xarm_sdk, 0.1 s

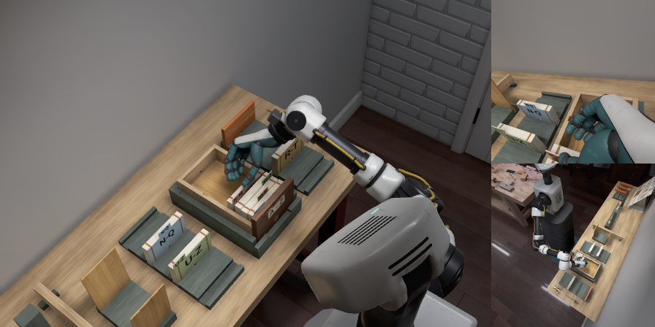R 498 -310 1024, -14 72 -68, 99 9 -11, 25, tips 15 27 124, 21 66 125, 4 67 125, -12 67 121, -28 69 109. Base. Camera -86 311 2123, 42 -47 -78, -79 -61 -6
arm.set_servo_cartesian([498.0, -310.2, 1024.0, -170.8, -46.6, 88.3])
arm.set_gripper_position(218)
arm.move_thumb(15.1, 26.7, 124.0)
arm.move_index(21.4, 65.8, 125.0)
arm.move_middle(3.6, 66.9, 125.3)
arm.move_ring(-12.5, 67.4, 121.5)
arm.move_little(-27.9, 69.2, 109.5)
base.move(0.0, 0.0, 0.0)

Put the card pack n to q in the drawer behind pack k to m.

arm.set_servo_cartesian([510.0, -285.0, 1046.3, -173.8, -45.9, 90.4])
arm.set_gripper_position(222)
arm.move_thumb(15.3, 26.6, 124.0)
arm.move_index(21.4, 66.8, 125.0)
arm.move_middle(3.7, 66.9, 125.3)
arm.move_ring(-12.4, 67.5, 121.4)
arm.move_little(-27.8, 69.4, 109.5)
